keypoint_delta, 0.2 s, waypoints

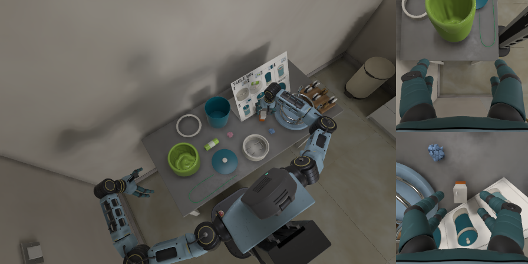R 311 1197 647, 0 100 0, -100 0 9, 62, tips 19 -39 131, 19 39 131, -19 39 131, -19 -39 131. L -367 1046 188, 43 87 26, 52 0 -85, 112, tips 19 66 131, 19 -66 131, -19 -66 131, -19 66 131. Base. Camera 1313, -8 91 40, 100 9 0

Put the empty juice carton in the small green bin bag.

R504535505t500500500i500500500m500500500r500500500 L500500500m500500500 B500500500
